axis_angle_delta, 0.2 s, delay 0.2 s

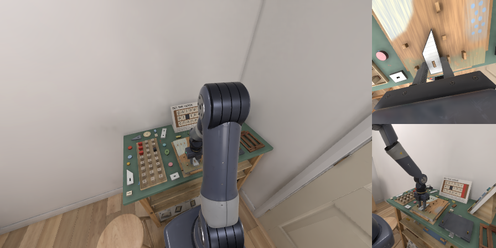R 396 -74 46, 0 1 -100, 0 -100 -1, 35. Base. Camera 20 124 702, 71 -26 -65, -35 -94 0

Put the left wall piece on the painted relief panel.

position: 0.0 -0.1 -0.7; gripper: 0.0
base: 0.0 0.0 0.0
